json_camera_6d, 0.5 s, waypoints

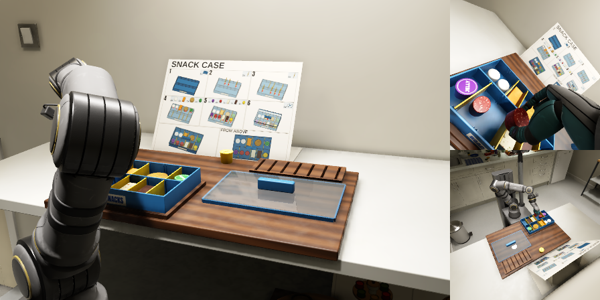R -233 25 907, 3 95 30, 37 -29 88, 18, tips 13 18 104, 13 59 105, 5 38 53. Base. Camera 406, -2 -95 -31
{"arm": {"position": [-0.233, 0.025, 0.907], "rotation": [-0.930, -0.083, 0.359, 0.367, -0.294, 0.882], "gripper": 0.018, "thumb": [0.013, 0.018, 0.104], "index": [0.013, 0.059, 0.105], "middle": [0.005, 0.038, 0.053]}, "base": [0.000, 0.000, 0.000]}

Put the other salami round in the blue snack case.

{"arm": {"position": [-0.250, 0.033, 0.917], "rotation": [-0.930, -0.090, 0.355, 0.365, -0.296, 0.882], "gripper": 0.003, "thumb": [0.014, 0.028, 0.102], "index": [0.014, 0.050, 0.103], "middle": [0.005, 0.038, 0.052]}, "base": [0.000, 0.000, 0.000]}
